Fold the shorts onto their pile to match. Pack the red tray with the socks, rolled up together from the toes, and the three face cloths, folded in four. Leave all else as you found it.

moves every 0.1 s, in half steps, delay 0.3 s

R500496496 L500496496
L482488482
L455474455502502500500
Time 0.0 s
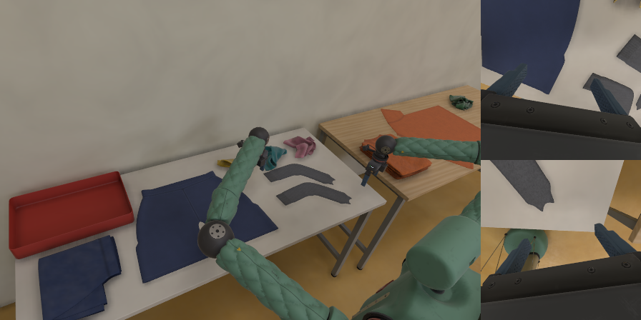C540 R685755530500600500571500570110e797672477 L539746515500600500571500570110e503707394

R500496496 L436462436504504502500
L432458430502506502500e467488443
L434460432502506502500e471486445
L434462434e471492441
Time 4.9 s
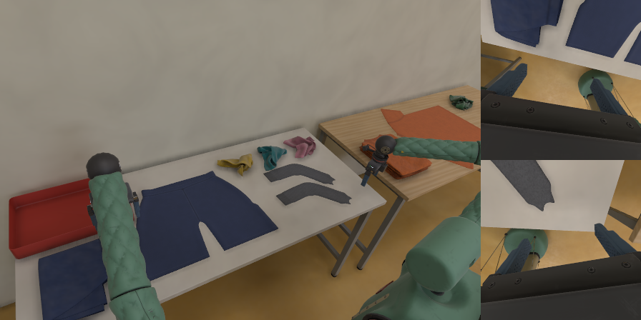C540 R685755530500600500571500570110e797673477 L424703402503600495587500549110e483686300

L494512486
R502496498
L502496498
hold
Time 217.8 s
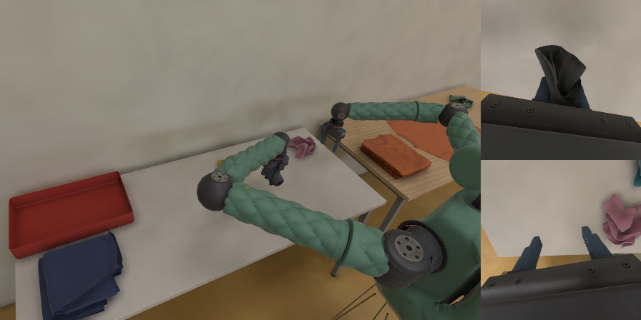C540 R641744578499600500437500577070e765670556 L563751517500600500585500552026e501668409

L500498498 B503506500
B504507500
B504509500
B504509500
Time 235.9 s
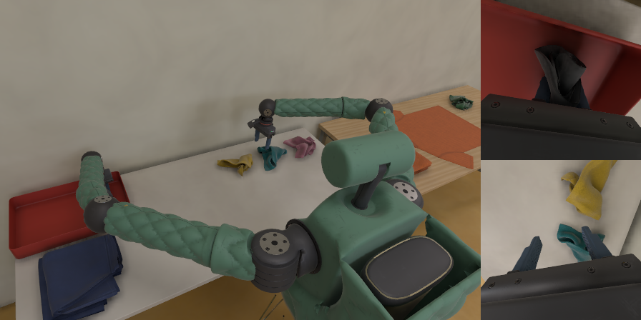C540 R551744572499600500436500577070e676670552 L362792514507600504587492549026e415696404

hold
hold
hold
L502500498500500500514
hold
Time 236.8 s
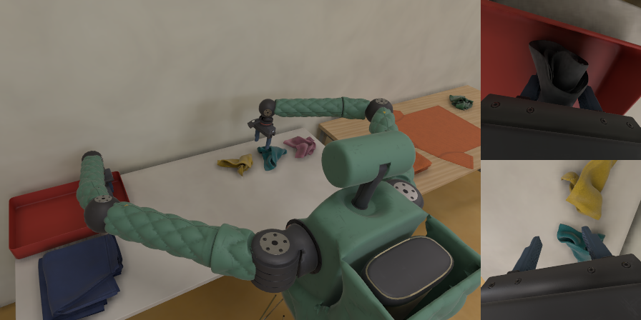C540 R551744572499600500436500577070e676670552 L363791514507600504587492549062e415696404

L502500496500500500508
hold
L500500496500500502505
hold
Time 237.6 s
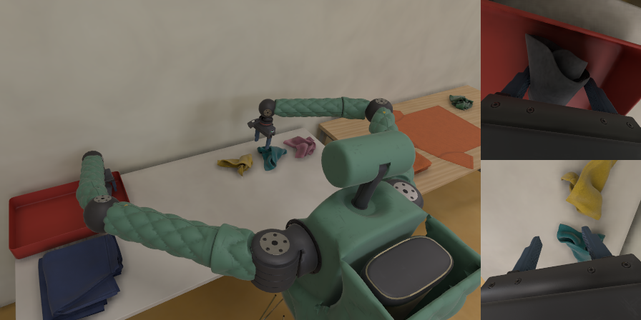C540 R551744572499600500436500577070e676670552 L362791514505600503587494549086e415695404

L502452496498500504500e506484518
L502432494498500504500e502474518
L502418496498500504500e502472516
L504416496498500504500e502474516
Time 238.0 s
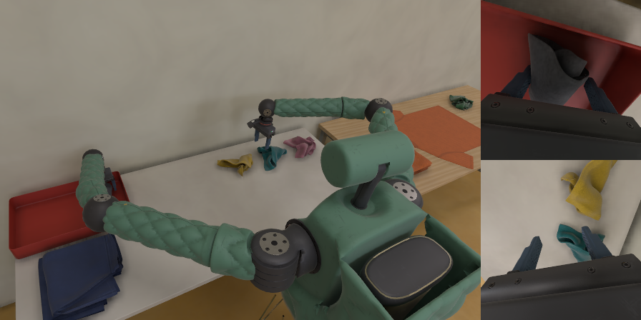C540 R551744572500600500436500577070e676670552 L362789514503600502587496549087e415694404

L506422494e502476512
L506428488e500478506
L513432478
L519428470
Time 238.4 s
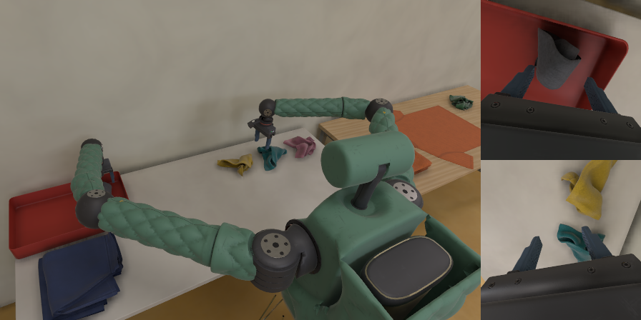C540 R551744572499600500436500577070e676670552 L362775513501600500587499549087e413685400

L525430461
L529432455
L523448463e497480478
L513470480e500492506
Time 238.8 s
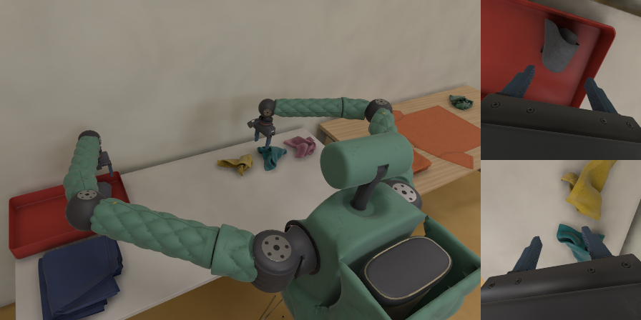C540 R551744572499600500436500577070e676671552 L364760509500600500587499549087e411679393

hold
hold
hold
L502494498500500502500
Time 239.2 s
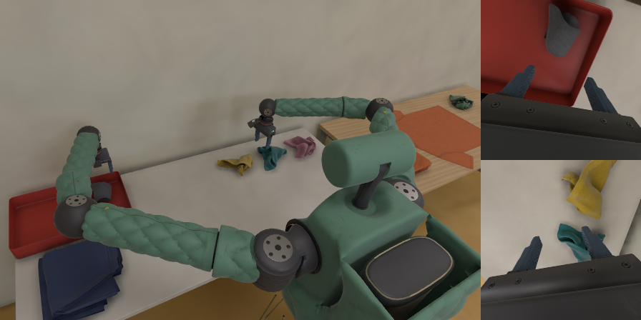C540 R552743572499600500436500577070e676669552 L368751503500600501587499549087e409673383

R504496496 L510494500500500502497
R500502492506506504500 L544494519500504500500
R496510486512512506497 L579496542500506500500
R496514484514516506500 L597496554500508500495e510502560
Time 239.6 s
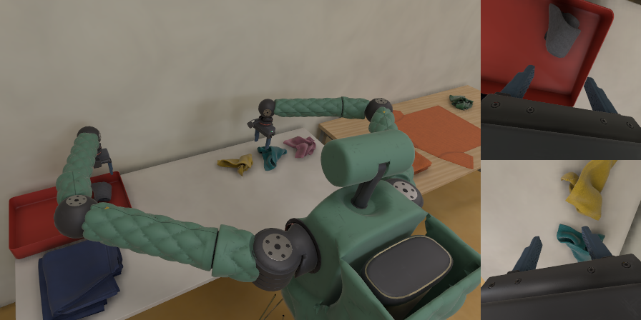C540 R551744572500600500436500577070e676670552 L368752503500600500587500549087e409674383

R494514484514516508497 L601496557500508500491e512500564
R494514484514516508500 L601494557500508500500e514500564
R494514484514516508500 L599498551500506500495e514506564
R494510482514516508500 L599494553500508500500e518500568
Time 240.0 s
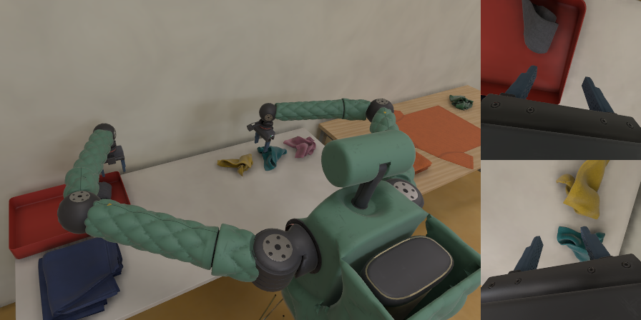C540 R550746570496600508443491582065e677670551 L383751512500600500589500545075e410673387

R494512482514516508497e486512504 L601496553500508500496e520502571
R494516482512516506500 L603496555500508500500e522506577
R494508484514514506500 L599492555500508500495e524502577
R496516484514516508500 L599498555500508500500e526510575
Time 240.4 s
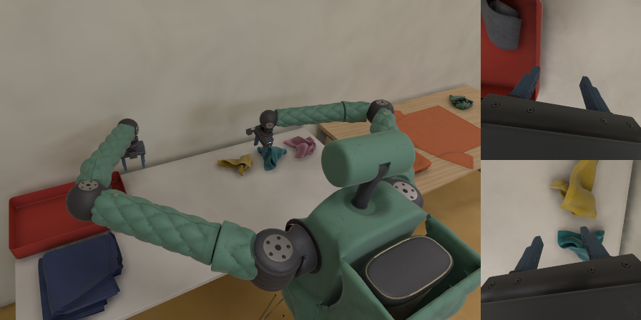C540 R548750566492598518454480586062e678671551 L404752523500600500592500540066e412671396

R496514484514516508496 L599498555500508500497e530510581
R492516486514516506500 L597502558500508500500e534510583
R490518488516516504497 L594510562500510500496e538518587
R486518492518516504500 L590514566502510498500e542518589
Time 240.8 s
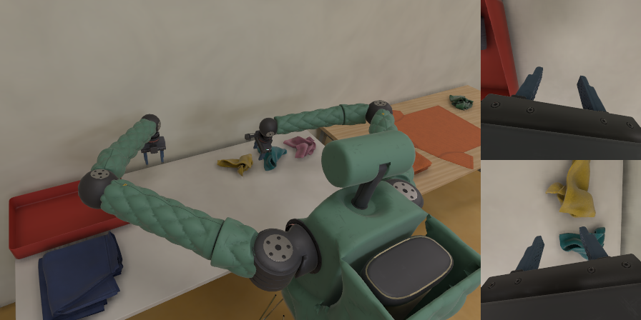C540 R547753564489595529465469589058e677672552 L424751534500600500594500535058e416671407

R486522490518516502500 L588518564500510498497e548518593
R488524488518516502500 L588516564500508500500
R488518490518516502495 L588514566502508500497
R488522490518516502500 L588516566502510500500e560526594
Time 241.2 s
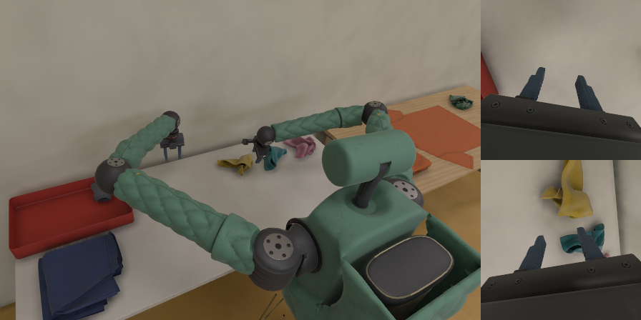C540 R544757562490591541477458588055e672674553 L443754548500600500596500528051e422672422

R486520490518514502500 L586516564500510500496e564524590
R486520488518514504500 L590516566500510500500e570528592
R488522490518516502495 L586518564502510500497e570532586
R486522490518516502500 L586516564502510502500e576530586
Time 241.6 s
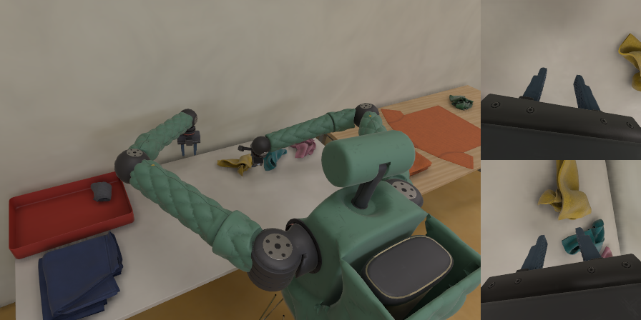C540 R541762560494585553488447584050e664678554 L461758562500600500598500522044e431674438

R486522492518516502500 L584520562500510502500
R492530504520516503500 L580536560500510500500
R497544520520516501497 L571556554502510500500e584556576
R497548532520516499500 L565568550502510500500e584558566
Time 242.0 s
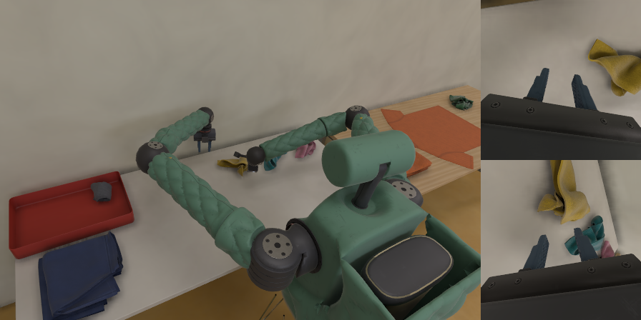C540 R539767558499577564498436577045e655682555 L480763576500600500599500515041e444678454

R497546530520514499500 L557566545502510500500e584562562
R500528518514508498500 L535542525e561548544
L514514506
hold
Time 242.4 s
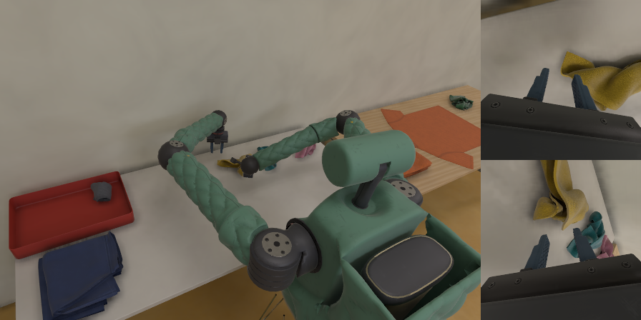C540 R538777563507568573506426567042e646689554 L495775588500600499600500507041e459685467

hold
hold
hold
R500500500 L498500500
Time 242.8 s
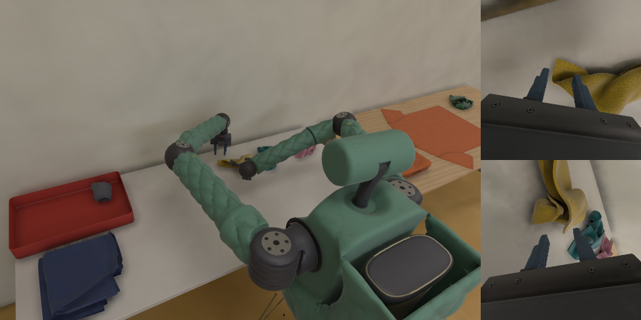C540 R538779565509564576507423564042e643692554 L498779590500600500600500506041e464689471

R498500500 L496498498
hold
hold
hold
